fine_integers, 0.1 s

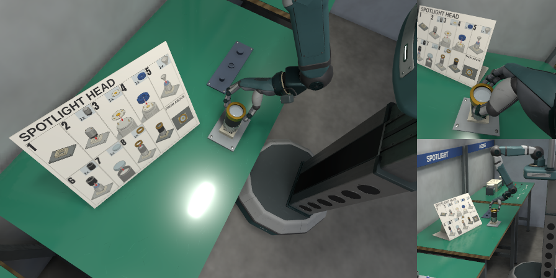R 391 143 132, 15 50 -85, 96 -29 0, 53, tips 14 10 124, 25 78 125, 6 78 125. Camera 345 534 757, 11 -39 -92, -89 -45 8
39070,14344,13240,-22054,-16339,-6273,5339,1396,961,12433,2454,7792,12510,621,7808,12465

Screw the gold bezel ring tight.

38893,14144,13144,-21847,-13912,-8786,3863,1669,2086,12408,2373,7170,12425,614,7287,12392
